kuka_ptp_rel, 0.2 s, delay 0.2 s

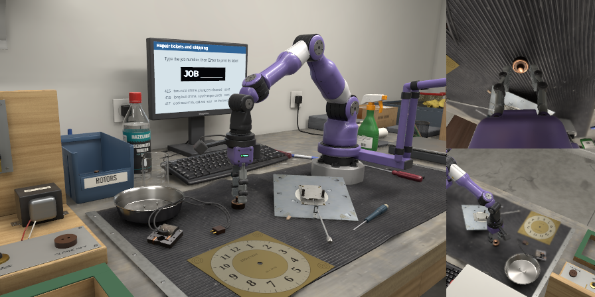R joints -1 41 84 0 55 23, 389 10 32, 0 0 -100, -37 -93 0, 34. Camera 901 606 315, -60 -77 -22, -79 61 1

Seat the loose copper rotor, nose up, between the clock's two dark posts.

GRIP(0.2)
